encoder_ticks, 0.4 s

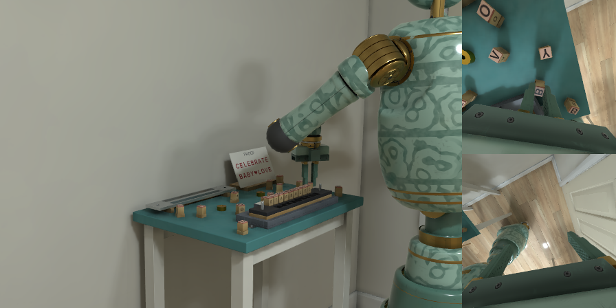R joints 42 88 -10 115 162 -150 90, 339 -458 342, 0 0 -100, 0 -100 0, 110. L joints 53 22 -67 99 92 -121 -97, 425 82 41, 0 0 -100, -41 -91 0, 17. Torso joints 348. Base. Camera -804 1380 438, 77 -61 -17, -62 -78 1
2520,3048,1938,3355,3887,336,3068,110,2648,2301,1282,3171,3095,674,939,17,348,0,0,2048

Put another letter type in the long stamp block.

2521,3048,1938,3356,3887,336,3069,110,2759,2363,1248,3298,3271,604,1292,0,348,0,0,2048
